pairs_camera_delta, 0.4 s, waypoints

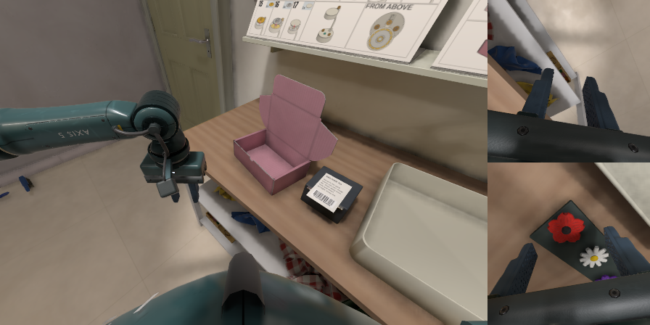R 736 299 227, 20 69 70, -22 -66 72, 79. L -136 79 424, -2 73 68, -100 -1 -1, 35. Base. Head 0 43. Camera 468, 0 -73 -68

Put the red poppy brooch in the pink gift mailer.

R: position x=+11 y=+13 z=+12 rotation rx=+0.0 ry=+0.1 rz=-0.1 | L: grip=+1 | base forward=+0 left=+0 turn_left=+0.0
